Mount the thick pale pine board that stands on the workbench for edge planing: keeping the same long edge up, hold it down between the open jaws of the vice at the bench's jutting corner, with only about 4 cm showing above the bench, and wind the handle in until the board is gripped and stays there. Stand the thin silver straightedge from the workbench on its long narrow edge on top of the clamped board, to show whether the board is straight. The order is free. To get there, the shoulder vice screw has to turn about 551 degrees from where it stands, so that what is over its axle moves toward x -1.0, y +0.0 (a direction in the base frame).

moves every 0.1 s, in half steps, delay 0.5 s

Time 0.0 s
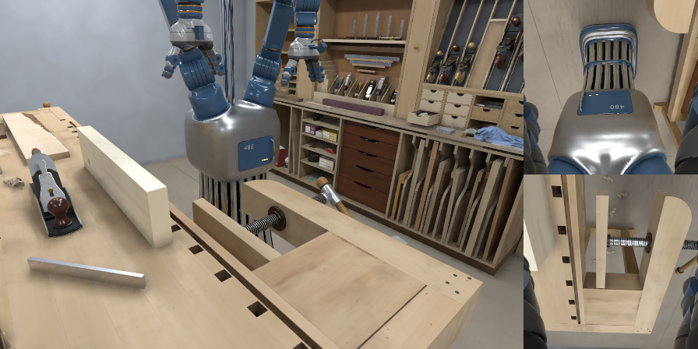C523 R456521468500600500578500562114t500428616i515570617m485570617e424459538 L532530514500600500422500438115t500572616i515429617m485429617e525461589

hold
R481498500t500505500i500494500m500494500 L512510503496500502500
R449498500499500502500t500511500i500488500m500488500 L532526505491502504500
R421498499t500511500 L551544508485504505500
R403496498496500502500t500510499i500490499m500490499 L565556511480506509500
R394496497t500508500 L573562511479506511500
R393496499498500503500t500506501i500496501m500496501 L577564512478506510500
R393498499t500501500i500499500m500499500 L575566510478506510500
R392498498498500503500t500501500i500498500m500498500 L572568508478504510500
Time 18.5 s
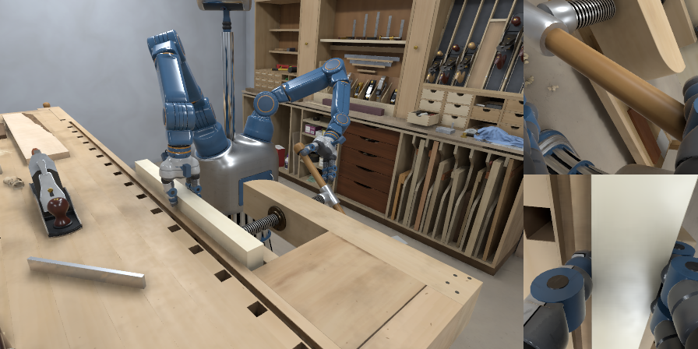C523 R445603450494600495577508563036t500481622i512541626m484540626e427511518 L550606519452547426431427498114t500566618i515429617m485429617e583538624

Rt500546458i500446475m504447477 L491530515t500489505
Rt500546459i499446476m503446475 L492528514t500487506
Rt500547458i500446475m504447477 L492528514
Rt500546459i499446476m503446475 Lt500486506
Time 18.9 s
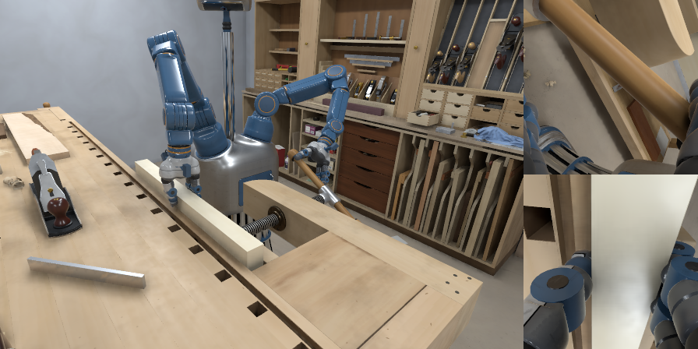C523 R445603450494600495577508563036t500481622i512540626m484540626e427511518 L546612523452546426433426498115t500570616i515429617m485429617e586545627

Rt500547458i500446475m504447477
Rt500546459i499446476m504446475
Rt500547458i499446475m504447477 Lt500485507
Rt500527486i500489499m500490499
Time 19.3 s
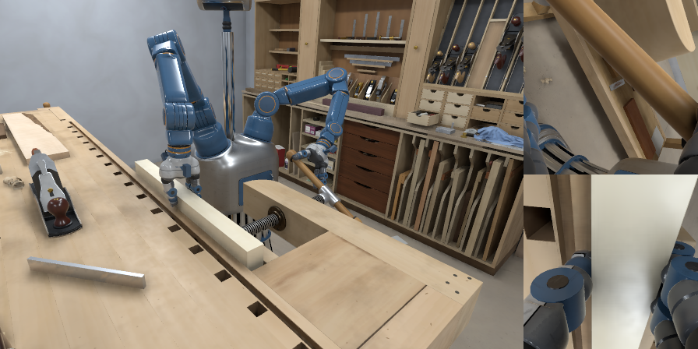C523 R445603450494600495577508563036t500481622i512540626m484540626e427511518 L545614525451546426435424496115t500576613i515429617m485429617e587547628

Rt500514495i501497500m500498500 Lt500484507
Rt500489502i502511498m500512498 Lt500484507
Rt500464500i503520495m501522494
Rt500450495i502523494m501526493 Lt500484507
Ri501522493m501522493 Lt500485507
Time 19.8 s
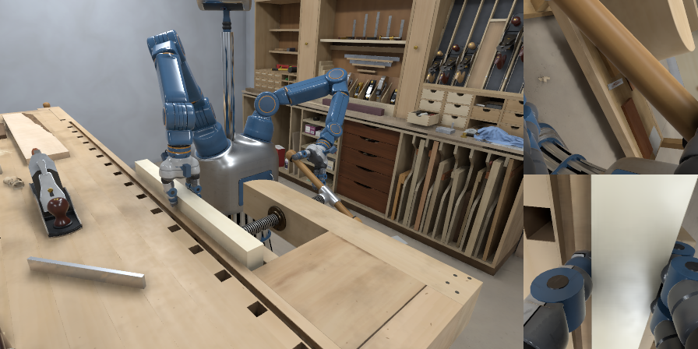C523 R444603450494600495577508563037t500481622i512541626m484541626e427511518 L545615525450546426436423495115t500577612i515429617m485429617e587547628

Rt500472492
Rt500486494
Rm500503498
R500492500t500499499i501498499m500499498 L502512501t500487505
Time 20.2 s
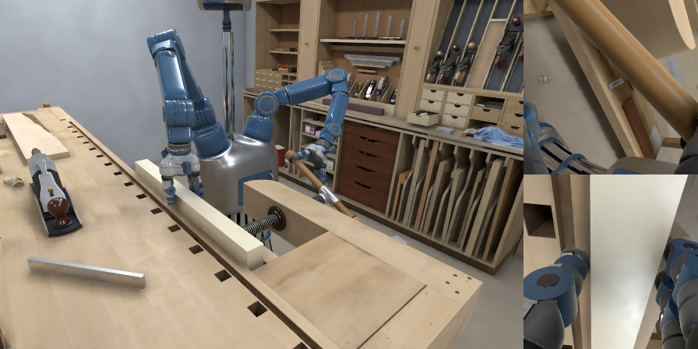C523 R445601450495600495577507564065t500465624i514552624m485553624e427511519 L544615526450546426436424496115t500575613i515429617m485429617e587548628

R500470500t500508499i501492499m500494498 L510500495
R498450496t500512500i500489499m500491498 L521490492t500488505
R494440487499498502500t500511499i500490499m500493498 L537486497
R488448474496494502500t500510499i500489499m500492498 L551490500
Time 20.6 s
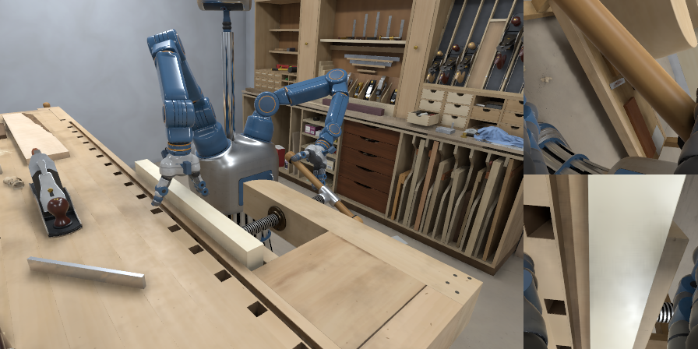C523 R445601451495600495577507564114t500430616i515569618m485567619e427511519 L544615526451546426435424497115t500574614i515429617m485429617e588548628

R479472454491486504500t500511499i500488500m500490499 L566498507t500502500
R470494438484478507500t500512500i500488500m500489500 L576506513t500508498
R465506423480474506500t500512500i500487500m500488500 L580510518t500509497
R460508415479474508500t500512500i500488500m500488500 L576508518t500507497
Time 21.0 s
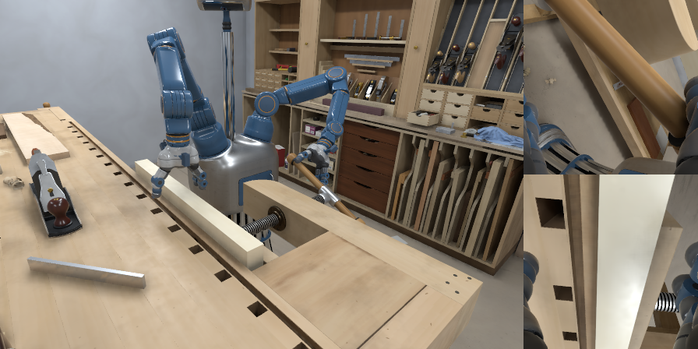C523 R444592449495600495577507564097t500439616i515559618m485559618e427509521 L548613525451547426432427498111t500563619i515429617m485429617e586544628

R459510412479474508500t500512500i500488500m500488500 L562506514
R458510411479474508500t500512500i500488500m500488500 L544506508
R458510411479474511500t500512500i500488500m500488500 L521504503
R459510412480474514500t500512500i500488500m500488500 L506500501
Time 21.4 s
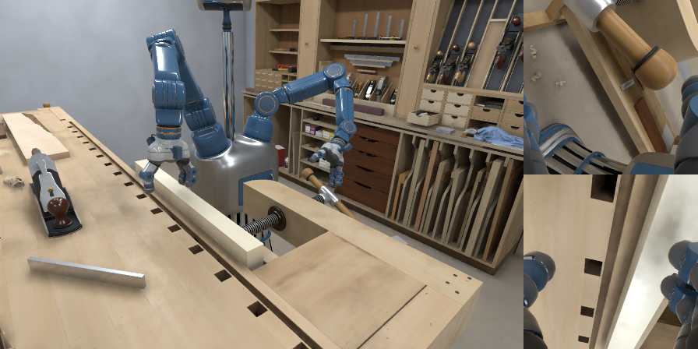C523 R439588438493599486568515572077t500450616i515548617m485550617e427511519 L562614527452547426432427499114t500566618i515429617m485429617e586542629

R460510411480476514500t500512500i500488500m500488500
R459510412480476514500t500502500i500498500m500498500
R459510412480476514500t500508497i500493498m500493498
R463508417480478514500t500503500i500496500m500496500
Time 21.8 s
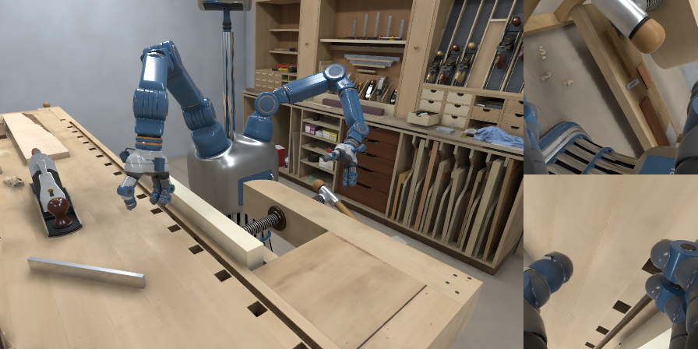C523 R430590419491595469551531580051t500463616i515536617m485537618e426519511 L574615529452547426431427499115t500571616i515429617m485429617e586543629

R470508430484480511500t500504499i500497499m500496499
R477506449488486509500t500510496i500492497m500491497
R487502476492494505500t500501500i500499500m500498500
Rt500503499i500497499m500497499
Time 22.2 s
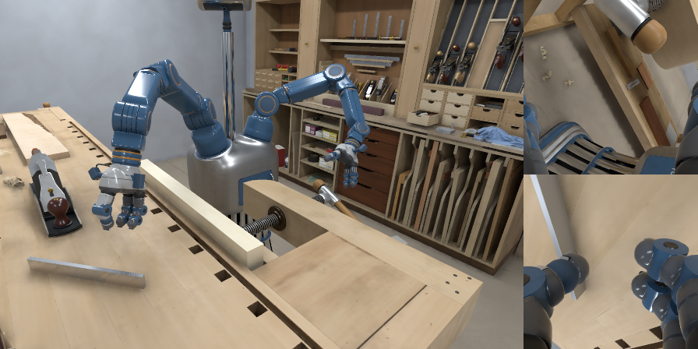C523 R422592399489588454531547583032t500472616i515526618m485528618e425532502 L575615529452547426431427499115t500572616i515429617m485429617e586543629

Rt500496503i500503502m500503502
R500500500t500500501i500500501m500499500
Rt500497501i500502501m500502501
Rt500499501m500500501
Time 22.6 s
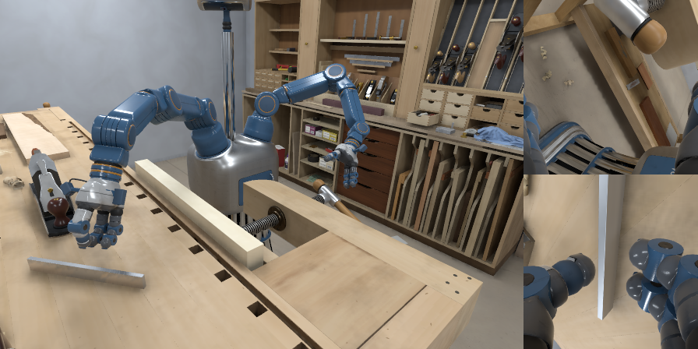C523 R415594386489582444516557581018t500480613i515520616m485521616e426551494 L575615529452547426431427499115t500572616i515429617m485429617e586543629

hold
hold
L498500499
hold
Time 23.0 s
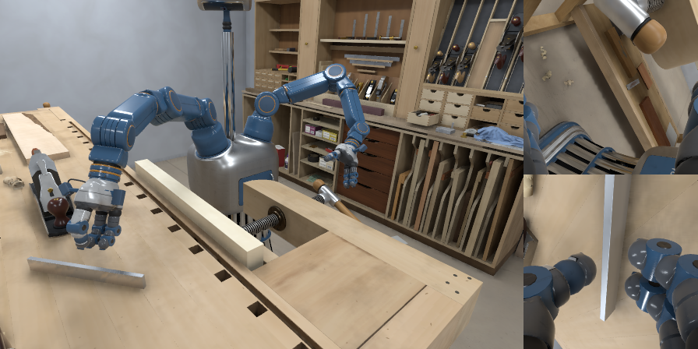C523 R415594386489582444516557580021t500478615i515521617m485522617e426550494 L575615529452547426431427499115t500572616i515429617m485429617e586543629

L500500500
L500500500
hold
Rt500496499i500497500m500497499
Rt500486500i500491500m500491500
Rt500484501
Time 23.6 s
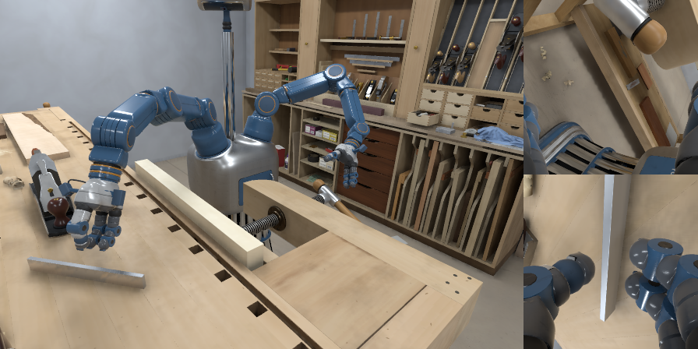C523 R415594386489582444516557580023t500477616i515522617m485522618e426550494 L574615529452547426431427499115t500572616i515429617m485429617e586543629

Rt500482501i500491500m500491500
Rt500483500i500491499m500491499
Rt500487499i500491498m500491498
Ri500491498m500491498
Ri500492498m500491497
Ri500491496m500490495
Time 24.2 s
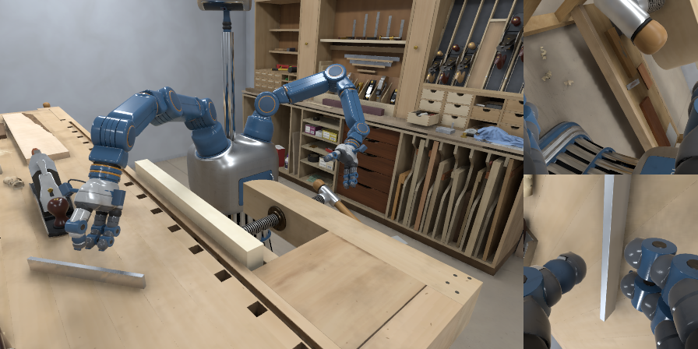C523 R415594386489582444516557580028t500465617i515516618m485516618e426550494 L574615529452547426431427499115t500572616i515429617m485429617e586543629

Ri500489495m500489494
Ri500489493m500489493
Ri500489492m500489492
Ri500491493
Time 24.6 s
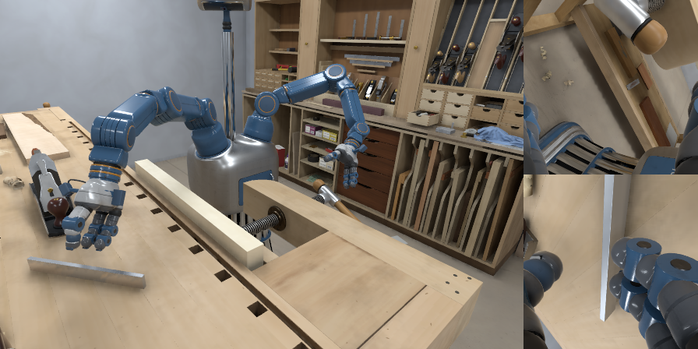C523 R415594386489582444516557580033t500451616i515508617m485508617e426550494 L574615529452547426431427499115t500572616i515429617m485429617e586543629

R500500500
R498510499
R498526496
R496536495
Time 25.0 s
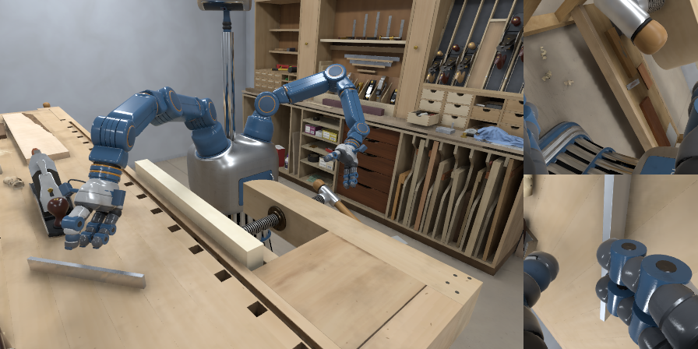C523 R415594386489582444516557580025t500450616i515499613m485498612e426550494 L574615529452547426431427499115t500572616i515429617m485429617e586543629

R496538495
R495534497500502500500
R496532500
R500530500
